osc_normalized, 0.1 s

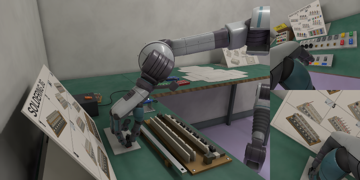R 818 -519 838, 0 0 -100, 80 -60 0, 2, tips 21 42 153, 24 74 155, 9 54 92. L 718 -22 1033, 0 0 -100, -100 0 0, 119, tips 22 14 152, 30 -130 154, 6 -130 154. Camera 1232 -228 1174, -80 -50 -32, -52 85 -3

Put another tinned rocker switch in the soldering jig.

[0.000, 0.001, 0.027, 0.000, 0.000, 0.000, 0.99, 0.001, 0.013, -0.010, 0.001, -0.011, -0.010, 0.000, 0.000, 0.000, 0.000, 0.000, 0.000, 0.000, 0.000, 0.000, -1.00, 0.000, 0.000, 0.000, 0.000, 0.000, 0.000, 0.000, 0.000, 0.000]
